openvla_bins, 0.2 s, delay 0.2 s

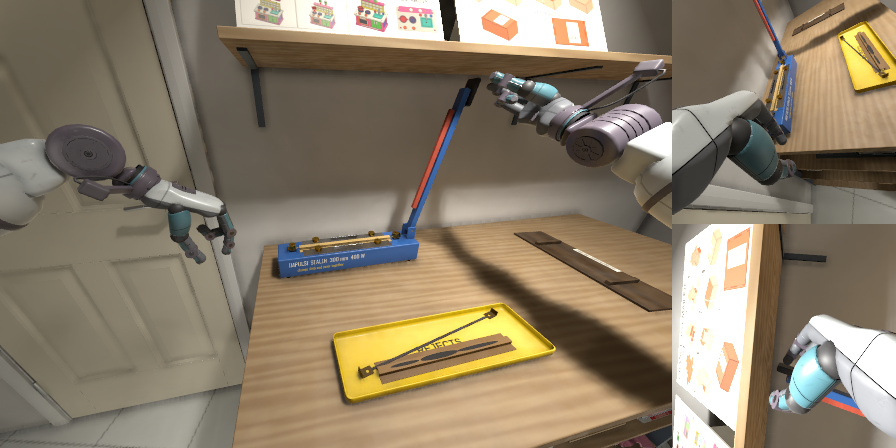R 386 -336 538, -73 -63 24, 48 -23 85, 32, tips 21 21 153, 22 94 155, 9 55 93. L -273 60 497, 3 89 45, -80 29 -53, 16, tips 21 -32 153, 23 -84 155, 8 -54 93. Base. Head 14 26. Camera 443, 0 -90 -44

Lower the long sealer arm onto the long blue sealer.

122 123 135 128 129 125 69 128 128 128 128 128 128 128 128 128 128 128 128 128 128 128 36 128 128 128 128 128 128 128 128 128 128 128 128 128 128
